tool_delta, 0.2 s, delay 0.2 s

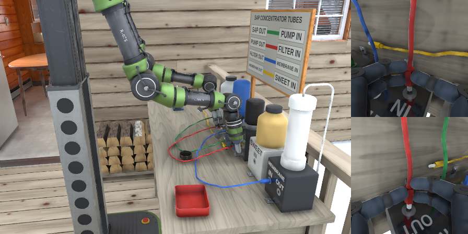R 243 565 1068, 8 87 48, -25 -45 86, 3, tips 0 -10 127, 12 10 130, -12 10 132. L 214 566 1297, 22 87 -44, -1 46 89, 4, tips 0 10 126, 12 -11 131, -12 -11 131. Base. Camera 621, -1 36 93, 100 2 0

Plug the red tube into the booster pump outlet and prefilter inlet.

R487498502500500500497t500521483i500482487m500478484 L487502501500500500496t500480484i500520486m500521485 B500500500
